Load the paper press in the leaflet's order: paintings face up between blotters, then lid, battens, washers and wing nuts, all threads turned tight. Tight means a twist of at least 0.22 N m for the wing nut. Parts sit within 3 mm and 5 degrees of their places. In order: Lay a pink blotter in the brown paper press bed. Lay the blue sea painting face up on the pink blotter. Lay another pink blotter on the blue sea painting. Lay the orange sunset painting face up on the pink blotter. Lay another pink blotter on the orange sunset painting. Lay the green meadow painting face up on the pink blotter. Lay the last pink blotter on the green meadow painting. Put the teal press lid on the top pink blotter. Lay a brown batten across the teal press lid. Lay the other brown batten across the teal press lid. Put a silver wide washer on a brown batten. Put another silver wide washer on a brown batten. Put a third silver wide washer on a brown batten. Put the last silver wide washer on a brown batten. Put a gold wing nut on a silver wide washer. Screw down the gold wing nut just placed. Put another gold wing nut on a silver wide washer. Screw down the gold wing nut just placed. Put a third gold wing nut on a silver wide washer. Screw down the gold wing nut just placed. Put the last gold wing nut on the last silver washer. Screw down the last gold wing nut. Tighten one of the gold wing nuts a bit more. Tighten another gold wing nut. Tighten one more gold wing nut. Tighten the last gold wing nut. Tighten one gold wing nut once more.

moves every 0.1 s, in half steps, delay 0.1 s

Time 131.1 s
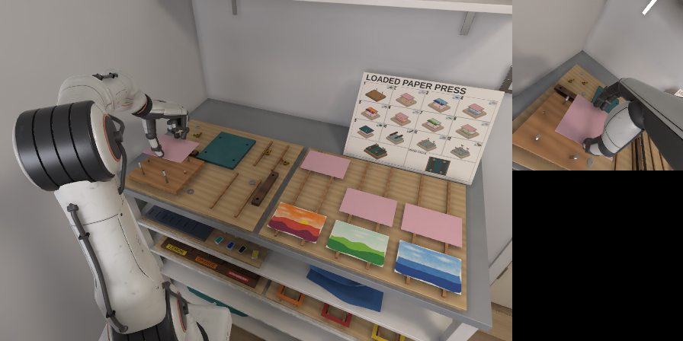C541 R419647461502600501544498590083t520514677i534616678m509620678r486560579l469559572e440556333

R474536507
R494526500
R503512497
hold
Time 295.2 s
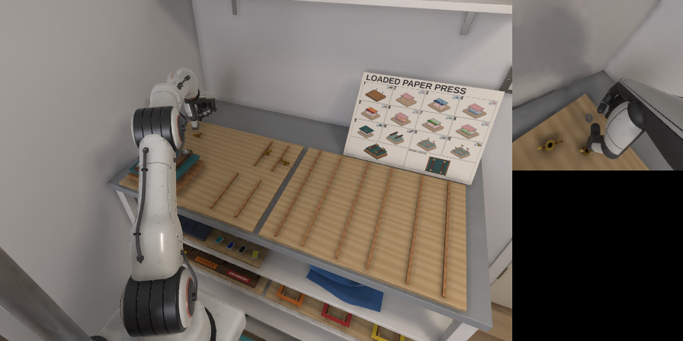C541 R430677534500600502509498600015t524541655i524592657m509561605r486557594l470555585e442594398

hold
hold
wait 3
R493504504
R485510508
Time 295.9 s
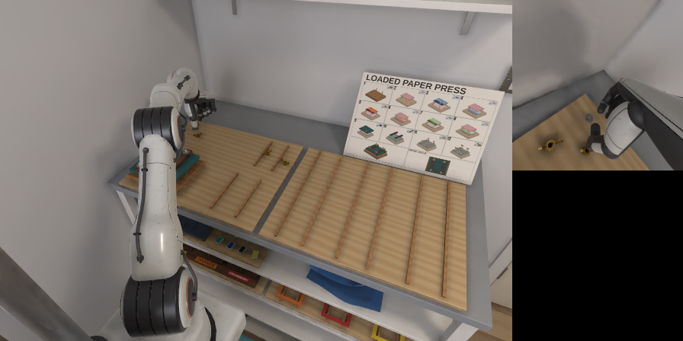C541 R430677534500600502509498600015t524541655i524592657m509561605r486557594l470555585e442594398

R487516506
R494514505
R498516501
R499516498
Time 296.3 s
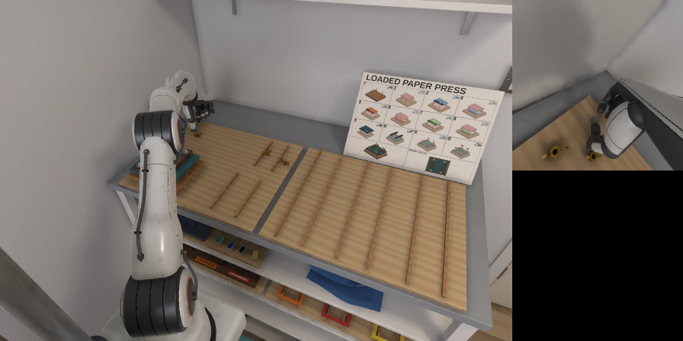C541 R427681536501600501509499600015t524541655i524592657m509561605r486557594l470555585e440598400

R500506497
hold
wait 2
Rt500507500i501495500
hold
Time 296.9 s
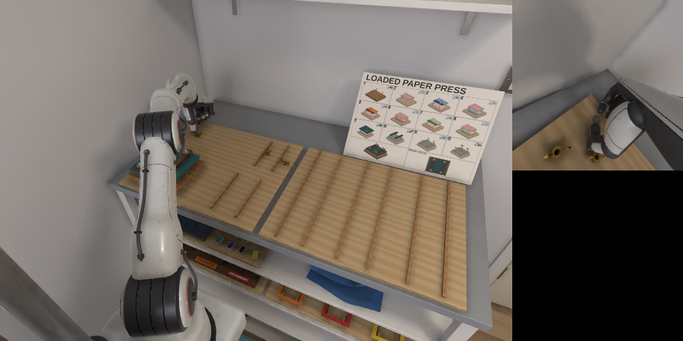C541 R427683536500600502509498600015t524541655i524592657m509561605r486557594l470555585e440599400

Ri501495500
Ri500495500
Ri500495500
Rt500502500i500495500
